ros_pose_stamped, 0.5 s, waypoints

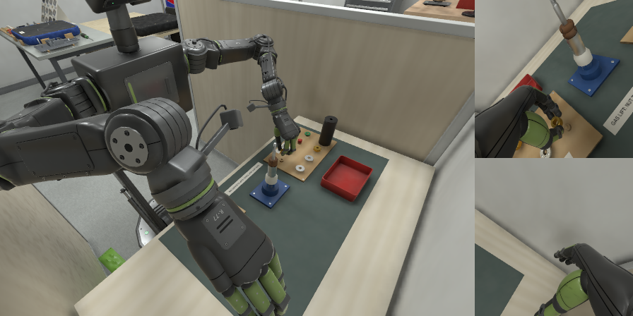R 653 -244 310, 0 0 -100, 100 0 0, 96, tips 15 -12 123, 21 106 124, 4 106 125, -13 107 122, -28 104 102. L 431 263 66, 2 -1 -100, -94 33 -2, 14, tips 15 -32 124, 24 -60 125, 6 -63 125, -10 -42 57, -22 -41 52. Base. Camera 739 -344 645, -49 55 -68, 77 64 -3
right_pose: {position: {x: 0.6533, y: -0.2440, z: 0.3102}, orientation: {x: -0.707, y: -0.707, z: 0.001, w: 0.001}}
right_gripper: {position: 0.0960}
right_thumb: {thumb_x: 0.0149, thumb_y: -0.0120, thumb_z: 0.1231}
right_index: {index_x: 0.0211, index_y: 0.1057, index_z: 0.1242}
right_middle: {middle_x: 0.0039, middle_y: 0.1063, middle_z: 0.1253}
right_ring: {ring_x: -0.0126, ring_y: 0.1067, ring_z: 0.1216}
right_little: {little_x: -0.0282, little_y: 0.1044, little_z: 0.1022}
left_pose: {position: {x: 0.4311, y: 0.2625, z: 0.0659}, orientation: {x: -0.578, y: 0.816, z: -0.011, w: 0.006}}
left_gripper: {position: 0.0143}
left_thumb: {thumb_x: 0.0152, thumb_y: -0.0321, thumb_z: 0.1237}
left_index: {index_x: 0.0240, index_y: -0.0597, index_z: 0.1251}
left_middle: {middle_x: 0.0063, middle_y: -0.0633, middle_z: 0.1251}
left_ring: {ring_x: -0.0097, ring_y: -0.0417, ring_z: 0.0574}
left_little: {little_x: -0.0218, little_y: -0.0407, little_z: 0.0521}
base: {forward: 0.0000, left: 0.0000, turn_left: 0.000}

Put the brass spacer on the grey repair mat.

right_pose: {position: {x: 0.6537, y: -0.2446, z: 0.3097}, orientation: {x: -0.707, y: -0.707, z: 0.001, w: 0.001}}
left_pose: {position: {x: 0.4324, y: 0.2610, z: 0.0459}, orientation: {x: -0.578, y: 0.816, z: -0.008, w: 0.005}}
left_gripper: {position: 0.0005}
left_thumb: {thumb_x: 0.0156, thumb_y: -0.0369, thumb_z: 0.1228}
left_index: {index_x: 0.0235, index_y: -0.0575, index_z: 0.1246}
left_middle: {middle_x: 0.0061, middle_y: -0.0598, middle_z: 0.1239}
left_ring: {ring_x: -0.0098, ring_y: -0.0409, ring_z: 0.0580}
left_little: {little_x: -0.0215, little_y: -0.0407, little_z: 0.0520}
